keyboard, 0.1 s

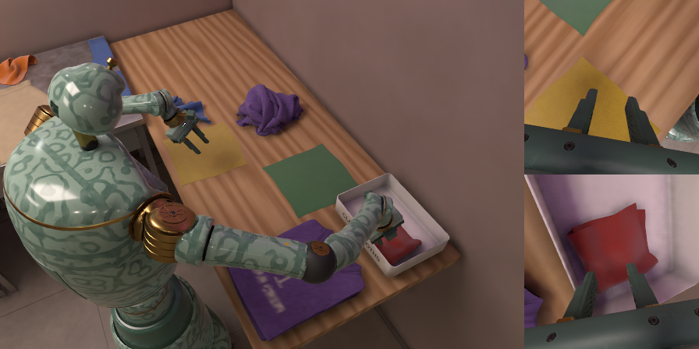R 339 1103 673, 33 93 17, 83 -37 42, 40. L -246 1043 1014, 53 84 -13, -54 22 -81, 38. Base. Camera 1984, -3 77 64, 100 3 0

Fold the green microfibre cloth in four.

R> r11
